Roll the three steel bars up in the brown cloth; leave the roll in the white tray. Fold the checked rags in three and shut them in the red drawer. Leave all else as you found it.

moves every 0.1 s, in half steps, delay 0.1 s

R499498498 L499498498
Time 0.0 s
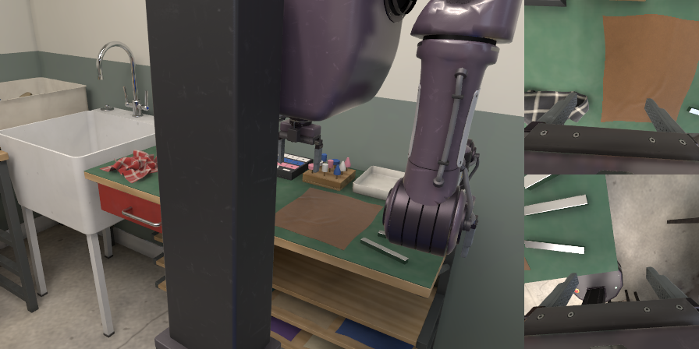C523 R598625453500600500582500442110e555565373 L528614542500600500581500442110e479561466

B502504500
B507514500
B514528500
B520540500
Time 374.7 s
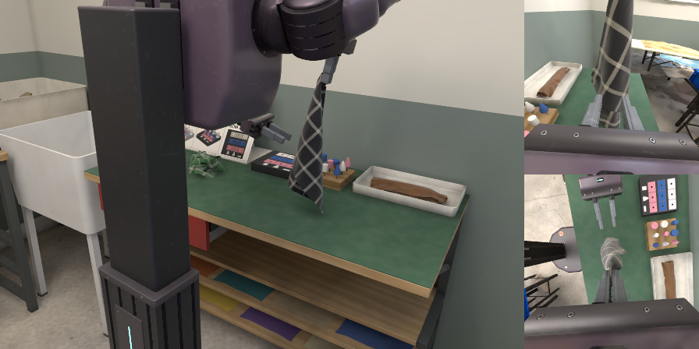C523 R542550532483598512558500582002e581474454 L519594547582531452449500414030e403523558

L453510527500500500504e487490497
L453510527
L456508528500500500505
L459508525
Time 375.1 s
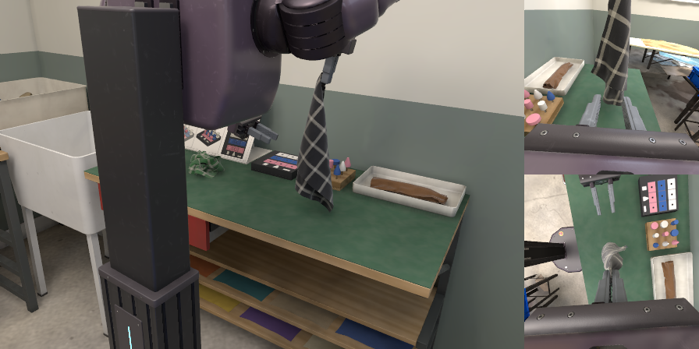C523 R542550532483598512558500582002e581474454 L509597553582531452449500414035e398521557

L465506519
L475504512
L486502507
L494500501
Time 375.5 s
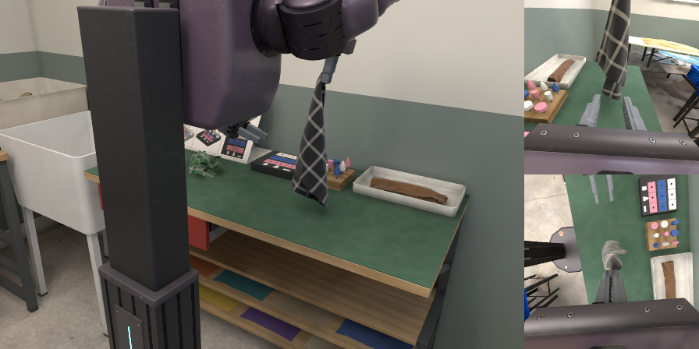C523 R542550532483598512558500582002e581474454 L502598558582531452450500414035e395521555

hold
hold
hold
hold
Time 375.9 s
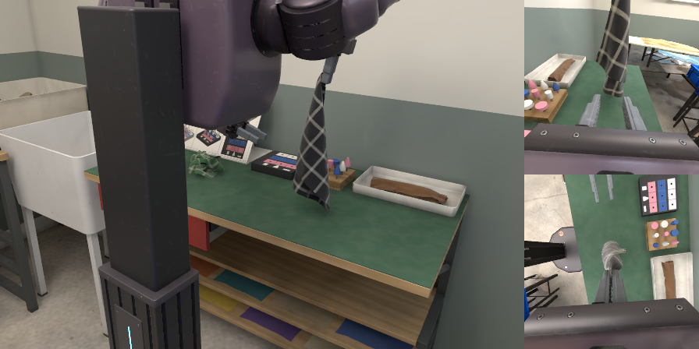C523 R542550532483598512558500582002e581474454 L501598558582531452449500414035e395521555

hold
hold
hold
hold
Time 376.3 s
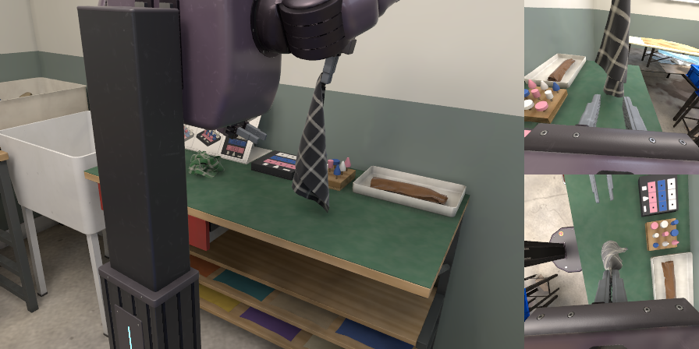C523 R542550532483598512558500582002e581474454 L501598558582531452449500414035e395521555

hold
hold
hold
hold
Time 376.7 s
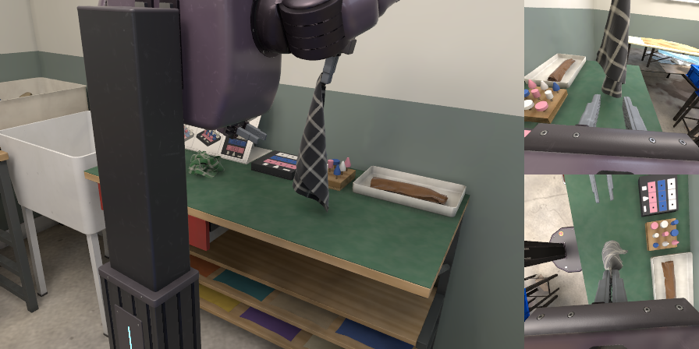C523 R542550532483598512558500582002e581474454 L501598558582531452449500414035e395521555

hold
hold
hold
hold
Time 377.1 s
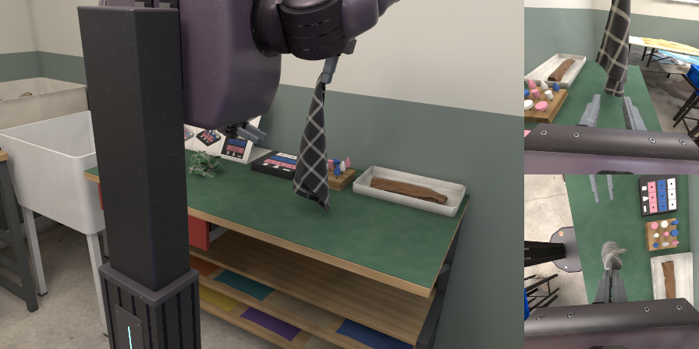C523 R542550532483598512558500582002e581474454 L501598558582531452449500414035e395521555

hold
hold
hold
hold
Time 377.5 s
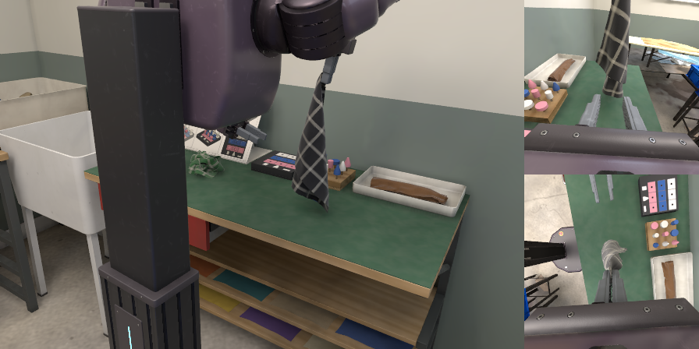C523 R542550532483598512558500582002e581474454 L501598558582531452449500414035e395521555

hold
hold
hold
hold
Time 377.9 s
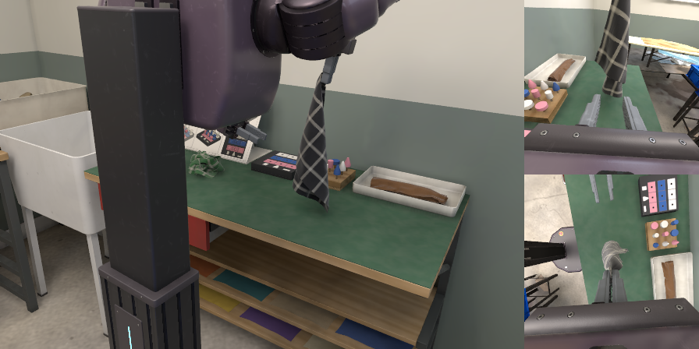C523 R542550532483598512558500582002e581474454 L501598558582531452449500414035e395521555

hold
hold
hold
hold
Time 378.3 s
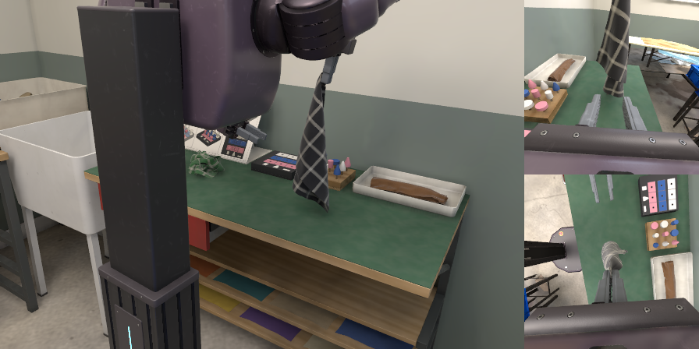C523 R542550532483598512558500582002e581474454 L501598558582531452449500414035e395521555

hold
hold
hold
hold
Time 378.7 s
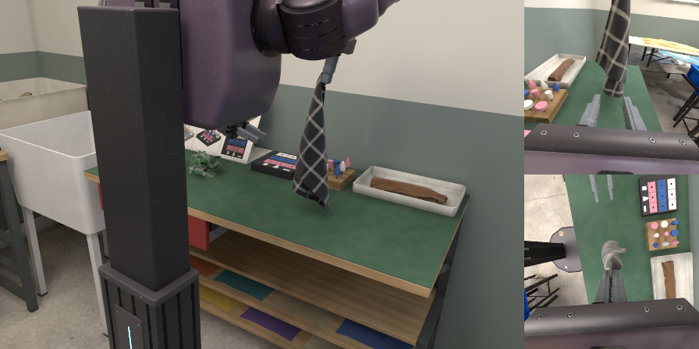C523 R542550532483598512558500582002e581474454 L501598558582531452449500414035e395521555

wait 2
R501498497500496500500
R501498497500490500500
R499500498500482500500 L502498495
R500500500500474500500 L504498494
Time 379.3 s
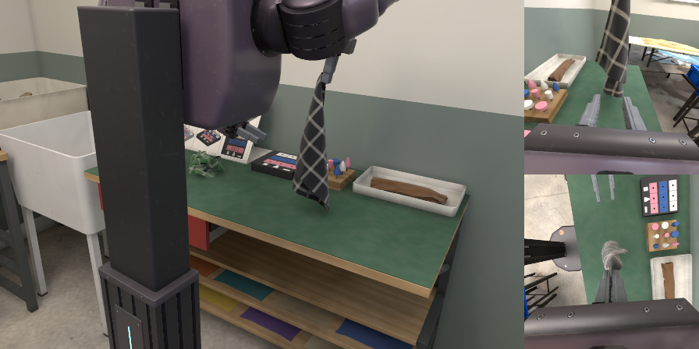C523 R542550532483598511555500584002e581474454 L501598558582531452449500414035e395521555

R501498502500466500500 L505498493
R503498501500464500500 L505498493
R502500499502464499500 L504498494
R500500500502462499500 L503498492
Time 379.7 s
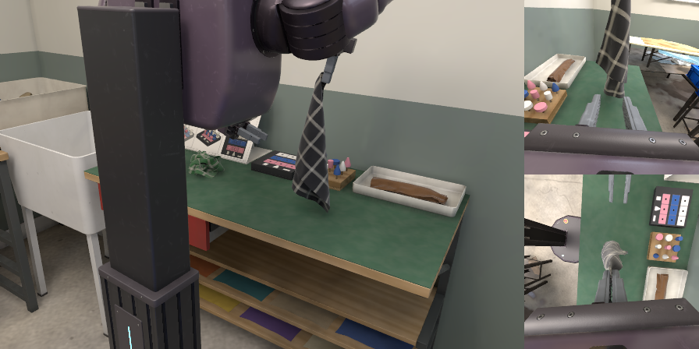C523 R543550533480598506530500595002e579473457 L502598557582531452449500414035e395521555

R500498500501462502500e480486519 L505498491
R501498502500464500500 L505498493
R503498501500464500500 L504498494
R502500499500462500500 L504498494
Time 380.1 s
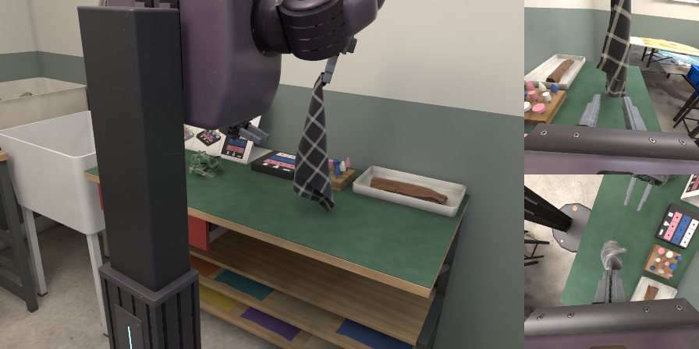C523 R543550534479598501506500600002e576470460 L503598556582531452449500414035e395521555

R503498501500462500500 L504498494
R503498501500464500500 L505498493
R502498499500464500500 L505498493
R502500499502462499500 L505498491
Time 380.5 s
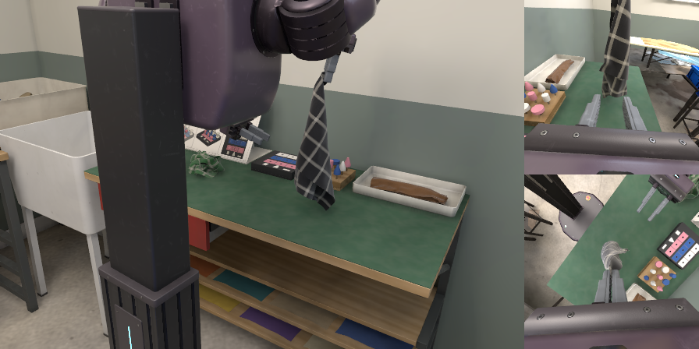C523 R543550535480598494474500596002e570467465 L504598555582531452449500414035e396521556

R503500501502462499500 L508498489500502500500
R503498501500464500500 L511496486499504498500
R502498499500464500500 L514496484498504496500
R500500500500462500500e465486519 L516496483498504496500
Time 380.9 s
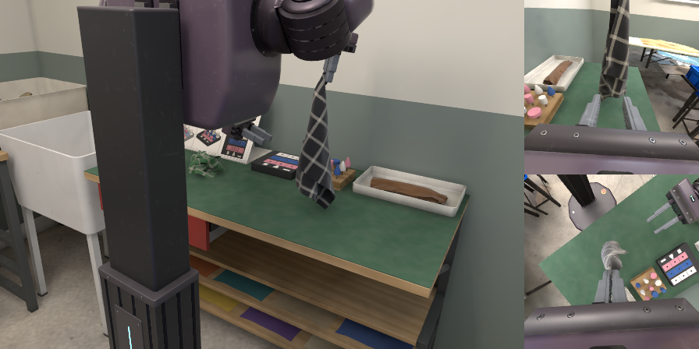C523 R544550536482598490450500587002e566465467 L506598554582530450448499414035e397522556

R500500500500462500500 L515496481498506496500
R502498499500464500500 L517496480498506496500
R502498499500464500500 L519496480498504496500
R503498501500462500500 L517496480498504496500
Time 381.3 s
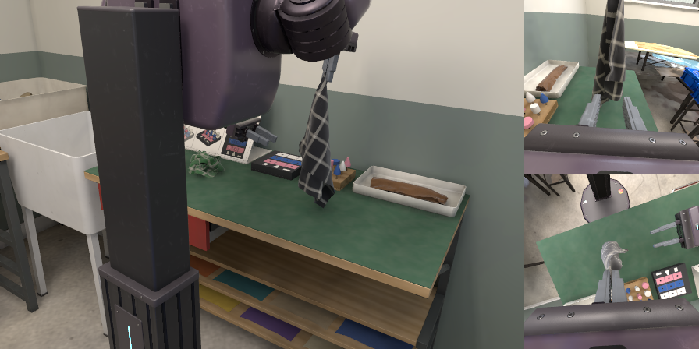C523 R544550537486598485428500569002e559462471 L509598551580527447445500417035e400524557

R502498499500462500500 L516496479498506496500
R502500499500464500500 L517494480498506496500
R503500501500464500500 L517494480497506495500
R503498501500462500500 L517496480496506496500
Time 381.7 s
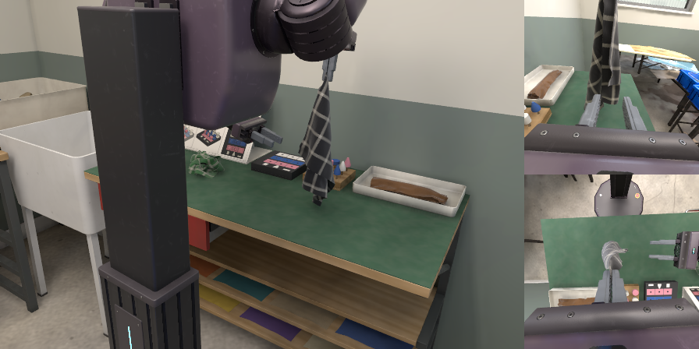C523 R544550538491598481411500546002e552460473 L513597547579524443442500419035e403526558

R500498500501462502500 L517498480496504497500
R501500502503464501500 L517496480498504496500
R502500499502468499500 L516494483498504496500
R502498499500472500500e482506513 L514496484498504496500
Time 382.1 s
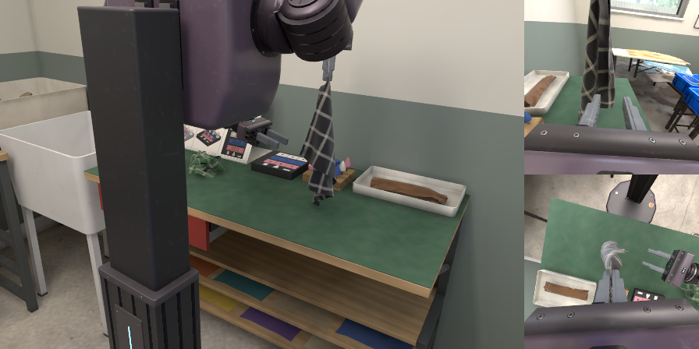C523 R544550539496598480402500519002e547458475 L517597543577520440438500421035e406528558

R502498499500478500500 L509498487499504498500
R502500499500486500500 L506498490e515502504
Re496508511 Le513498503
R500498496500498500500
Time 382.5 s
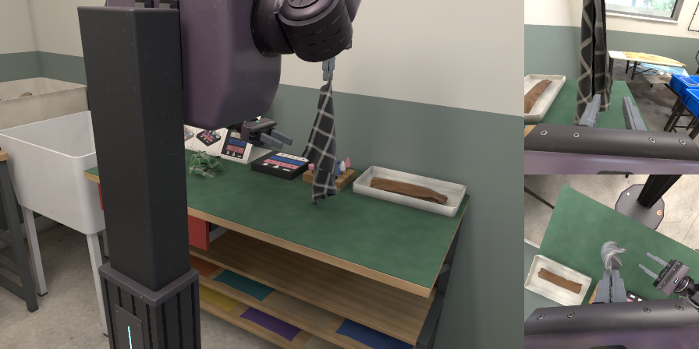C523 R545550540500598479400500502002e544458476 L519596541576518437436500423035e409529559

hold
hold
hold
hold
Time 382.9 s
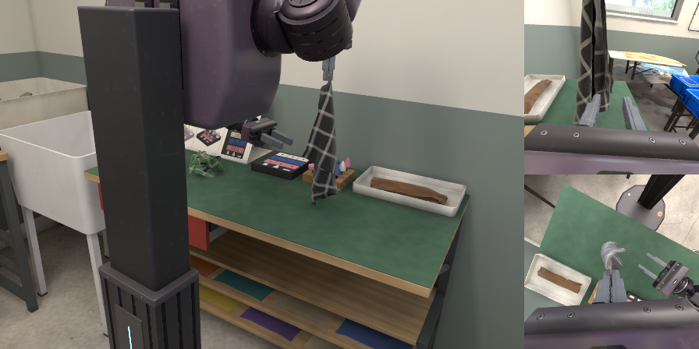C523 R545550540500598479400500501002e545459476 L519596541576518437436500423035e409529559

hold
hold
hold
hold
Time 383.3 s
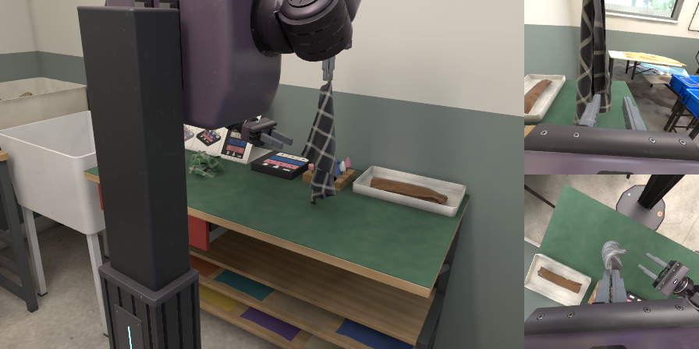C523 R545550540500598479400500501002e544459476 L519596541576518437436500423035e409529559

hold
hold
hold
hold
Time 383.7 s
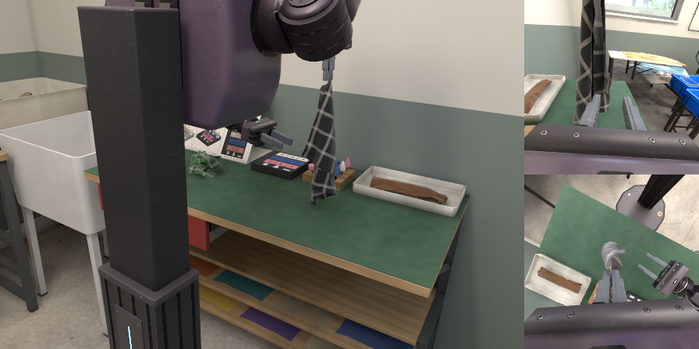C523 R545550540500598479400500501002e544459476 L519596541576518437436500423035e409529559

hold
hold
hold
hold
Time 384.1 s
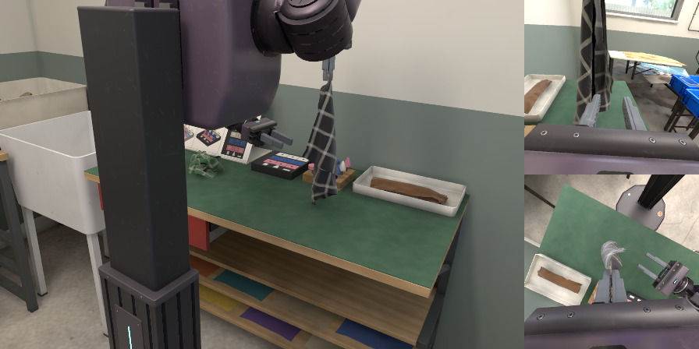C523 R545550540500598479400500501002e544459476 L519596541576518437436500423035e409529559

hold
hold
hold
hold
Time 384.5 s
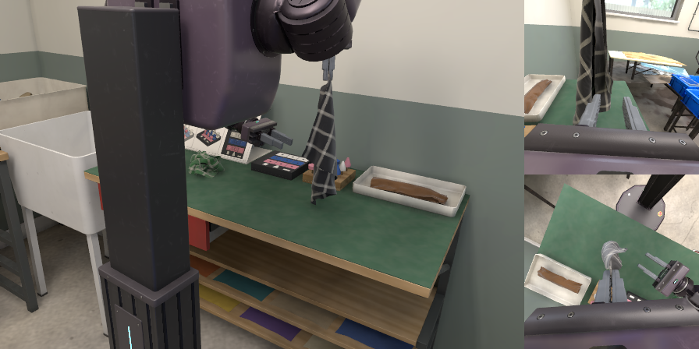C523 R545550540500598479400500501002e544459476 L519596541576518437436500423035e409529559

hold
hold
hold
hold
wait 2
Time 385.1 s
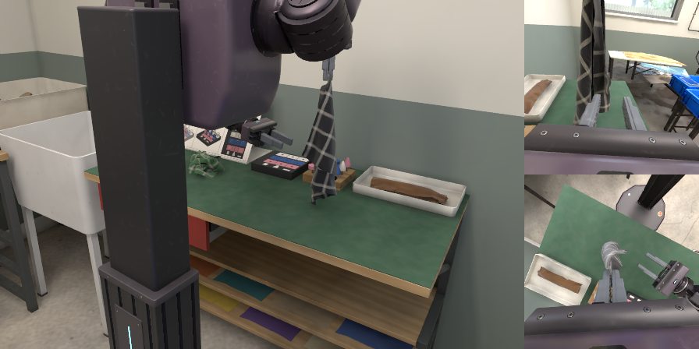C523 R545550540500598479400500501002e544459476 L519596541576518437436500423035e409529559

hold
hold
hold
hold
